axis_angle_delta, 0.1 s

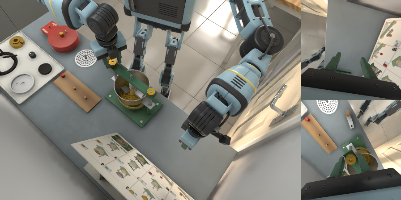R 424 -52 220, -1 1 -100, -74 67 1, 40. L 593 307 153, 0 0 -100, 93 -36 0, 60. Base. Camera 832 217 884, -42 -11 -90, -32 95 3

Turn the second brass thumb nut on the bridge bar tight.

right position: 0.0 0.0 0.0; rotation: 0.00 0.00 -1.00 0.5; gripper: 0.0
